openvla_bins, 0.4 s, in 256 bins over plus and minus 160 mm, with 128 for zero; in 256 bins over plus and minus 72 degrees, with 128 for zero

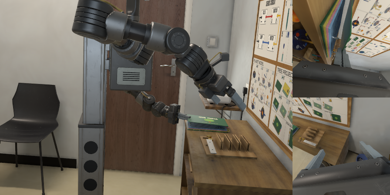R 266 17 1082, 64 62 45, 47 14 -87, 110. L 237 116 1896, 77 21 -61, 10 -97 -21, 2. Base. Camera 544, 5 -98 -21

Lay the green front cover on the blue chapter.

128 128 128 128 128 128 255 128 130 128 128 128 128 1 128 128 128
